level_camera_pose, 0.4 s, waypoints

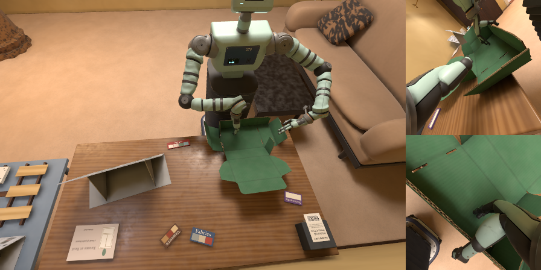R 217 968 695, -6 90 43, 11 44 -89, 81, tips 14 -7 102, 18 88 105, 4 87 106. L 531 930 631, -19 98 -8, 91 21 35, 34, tips 45 -78 57, 23 -121 82, 4 -129 85. Base. Camera 1769, 1 84 54, 100 -2 0
R554742424494590543511544411081t500500500i500500500m500500500 L633732408481598492591521535034t500500500i500500500m500500500 B500500500

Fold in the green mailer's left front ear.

R554744424494588547511547412080t500501500i500501499m501524493 L637732431480598491590521538034t500500499m500499500
